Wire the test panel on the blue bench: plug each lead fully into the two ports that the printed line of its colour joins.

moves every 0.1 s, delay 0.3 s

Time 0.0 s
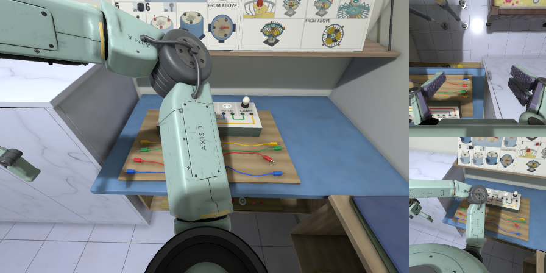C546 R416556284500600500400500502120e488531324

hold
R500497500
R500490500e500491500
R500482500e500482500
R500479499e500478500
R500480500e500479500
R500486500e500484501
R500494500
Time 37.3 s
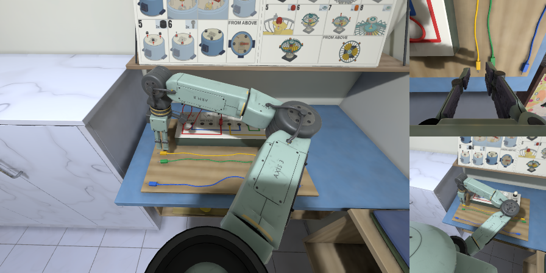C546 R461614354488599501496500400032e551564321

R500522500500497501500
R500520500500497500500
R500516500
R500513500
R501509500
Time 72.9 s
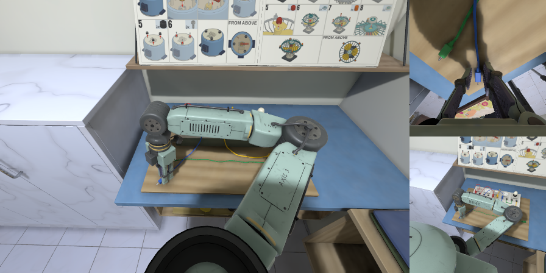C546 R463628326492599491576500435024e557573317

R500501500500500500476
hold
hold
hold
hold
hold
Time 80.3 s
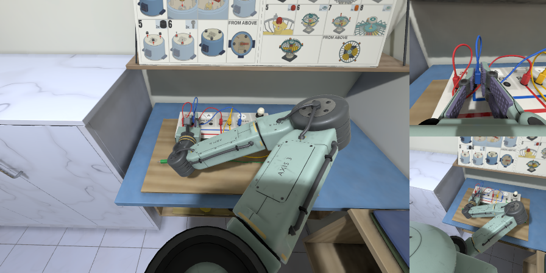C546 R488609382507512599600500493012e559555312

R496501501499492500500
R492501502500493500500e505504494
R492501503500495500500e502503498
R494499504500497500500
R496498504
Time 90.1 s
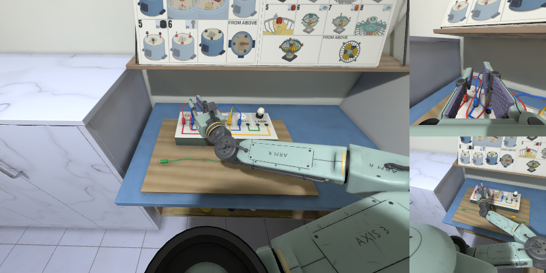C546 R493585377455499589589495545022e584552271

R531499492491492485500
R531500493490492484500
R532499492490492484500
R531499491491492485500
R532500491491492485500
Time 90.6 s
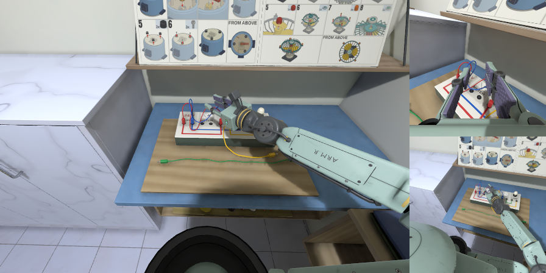C546 R508584373444521580579483559032e587552247

R532500490491492484500
R531500490491492484500
R533500489490492484500
R533500489490493484500e493480505
R533500489490493484500e495484507
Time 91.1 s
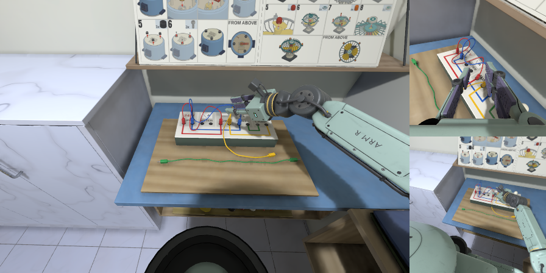C546 R526583368444550566562473573032e586552241

R534500488490492484500e498493510
R535501488490492484500e500498511
R535502488491492485500e500499512
R536502488491492484500e500499512
R535503487490492484500e500500513
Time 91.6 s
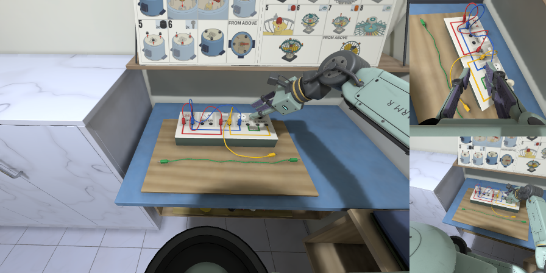C546 R546583361456578545541472587032e585546244

R536503486490492484500e500500513
R536508486490492484500e501504511
R537515486491492483500
R536524487491492484500
R535533487490492484500
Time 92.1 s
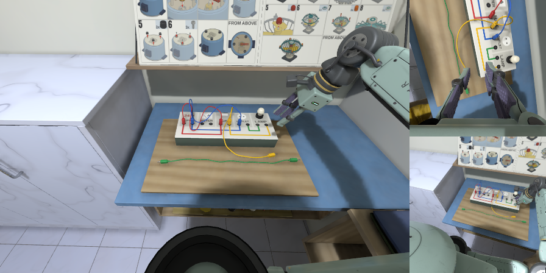C546 R566584353476594525521480596032e585546249

R528539489491493484500
R519542492492493485500
R511539496493494488500
R504534499495496492500
R501524500498498496500
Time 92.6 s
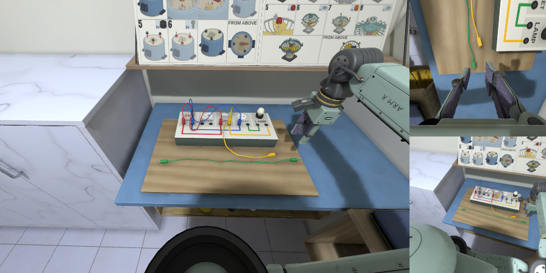C546 R584600346502600507503493600032e585547252

R500515500
R500507500
R499503500
hold
hold
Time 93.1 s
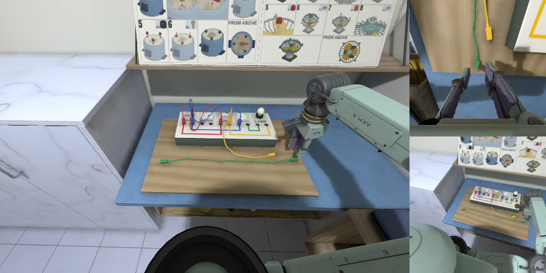C546 R586614346512599501497499600032e586550255

hold
R500504500500500499492
R500509500
R500516500499500500500
R500520500
R500522500499501500500
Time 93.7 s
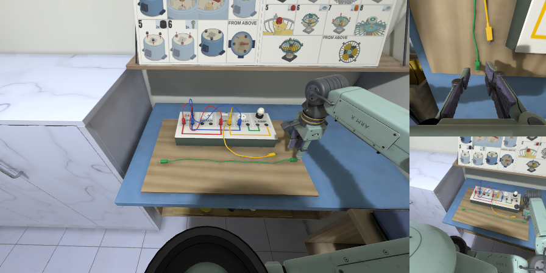C546 R586614345512599502497499600032e586550255

R500520500
R500517500
R500513499
R500508500
R500505500
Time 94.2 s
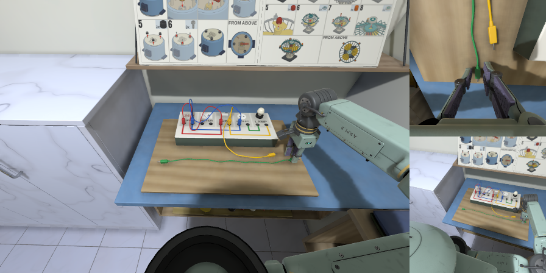C546 R586625346512599500498500600024e587554256

hold
R500502500500500500476
hold
hold
hold
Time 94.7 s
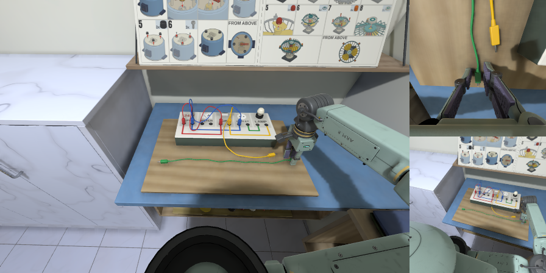C546 R586628346513599500498500600024e588556256

hold
hold
hold
R500497499
R500491499
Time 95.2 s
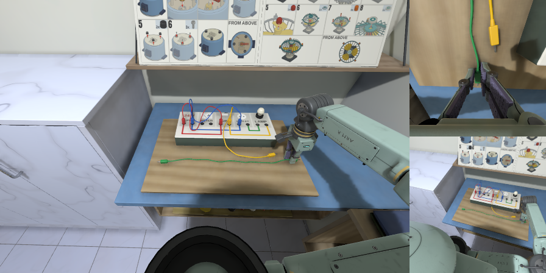C546 R586629346513599501498500600012e588556256

R500483500
R500476500501500501500
R500468500501501505500
R500463501502503508500
R499460504504504512500
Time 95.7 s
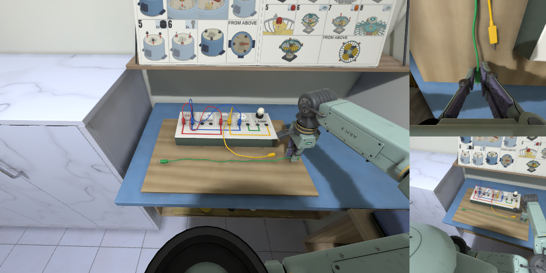C546 R586623346512599500498500600012e587554256

R496457506505505515500
R493458509506505517500
R491458512506505518500
R491462513506505518500
R490468513506505518500
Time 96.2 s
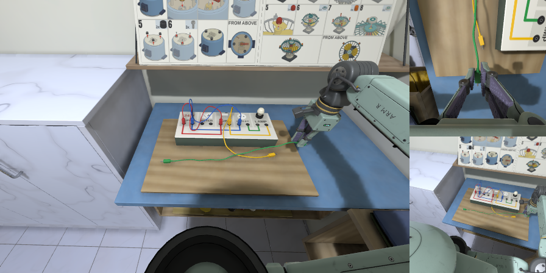C546 R585605347495600506504494600012e586551253

R490476514506505519500
R490485514506505518500
R490493514506505518500
R490498514506506518500
R491501514506506518500
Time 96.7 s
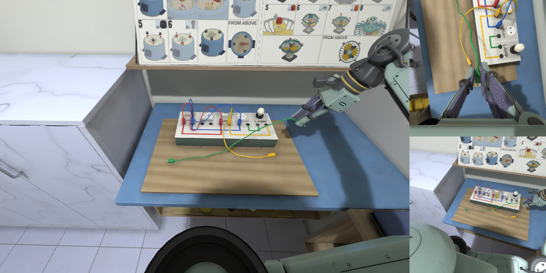C546 R580585354461590520518486597012e587554256

R491501515507506518500
R491500515506505518500
R491500515506505518500e502525500
R491501515506506517500
R491501515506508515500
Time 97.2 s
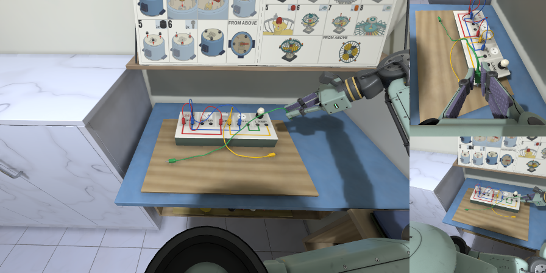C546 R575584361439572533532484593012e589566258

R490501515506511513500
R490501515506513511500
R489501515506515510500
R489501516505517509500
R489501516504518508500
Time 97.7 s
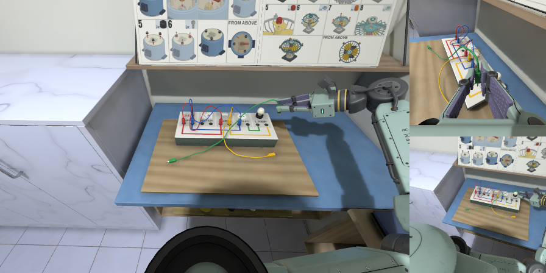C546 R569584370427545552551486585012e590580256

R489501516504518507500
R490503514505517507500
R491505512505518508500e499503481
R493513508505518508500e499499479
R496520504504517507500e498500481
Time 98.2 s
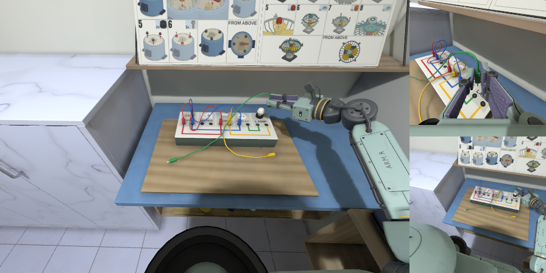C546 R564585378440531574575489566012e590589246

R498530502504516507500e498501481
R499536500504513506500
R500536499503509504500
R500531499501506503500
R500523499
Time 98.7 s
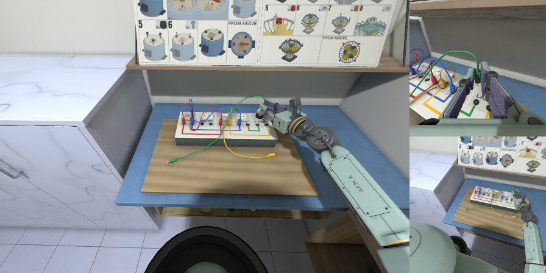C546 R561595382465516592593497536012e589590237

R500514500500501500500
R500506500
R500502500
hold
hold
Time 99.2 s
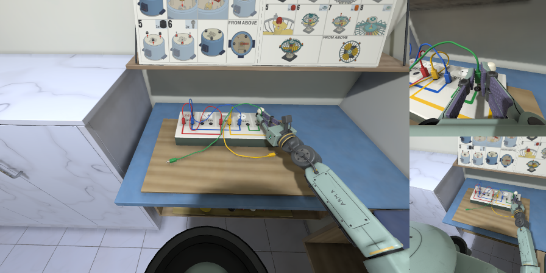C546 R561608382472512595596499528012e588595234

hold
R500502500499500500500
R499504501498500499500
R499505502498500498500
R499505501
R500506500
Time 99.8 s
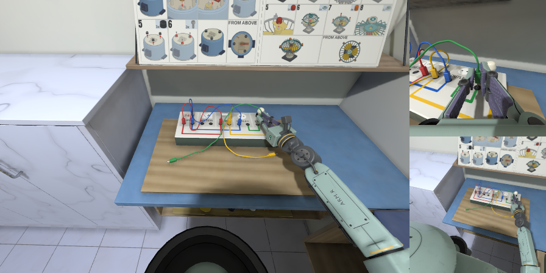C546 R561609382472513595596500528012e588595234

R500506500
R500506500
R500506500
R500507500
R500508500
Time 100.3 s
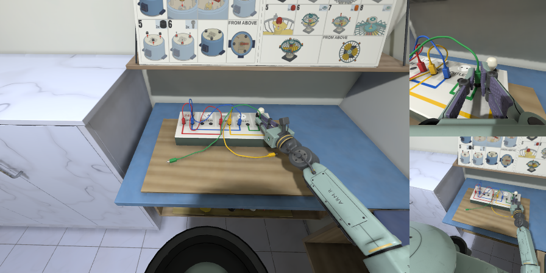C546 R560611383472515595596498528012e588594235

R500509500
R500509500
R500511501
R500513501
R499516501
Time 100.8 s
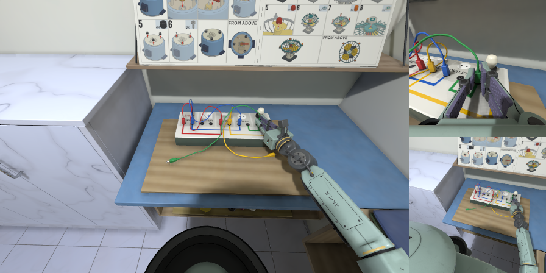C546 R561613383472513595596498528012e587598235

R499518501
R499521501
R499523501
R501502502499500500500
hold
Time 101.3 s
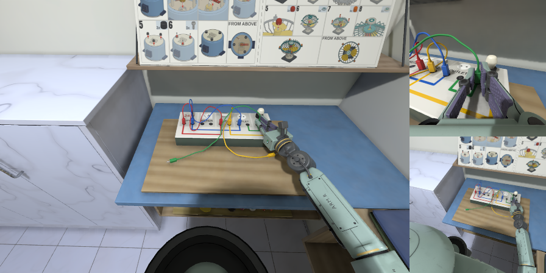C546 R561614383473511596596497528012e586602235

R500500502
hold
hold
hold
R500499500
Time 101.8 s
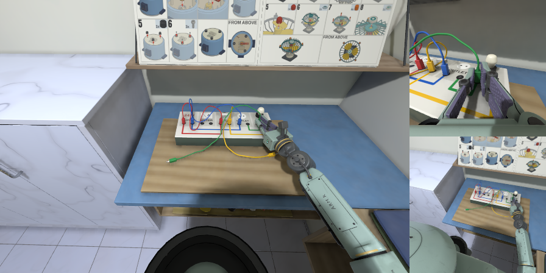C546 R561614383473511596596497528012e586603234

R500497500
hold
hold
R500500500500500500500
hold
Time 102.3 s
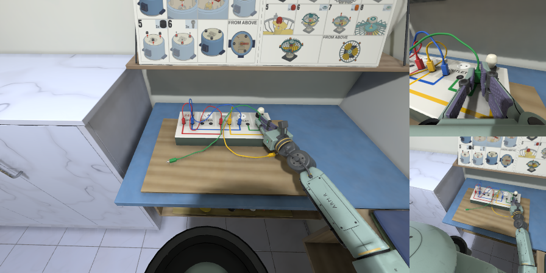C546 R561614383473512595596498528012e586601234

hold
hold
R500500500500500500510
R500500500500500500508
hold
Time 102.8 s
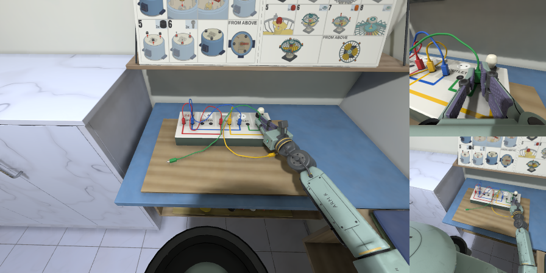C546 R561614383473512595596498528012e587601235

hold
R500500498
R501498495
R503495490501501501500
R506492483501503503500
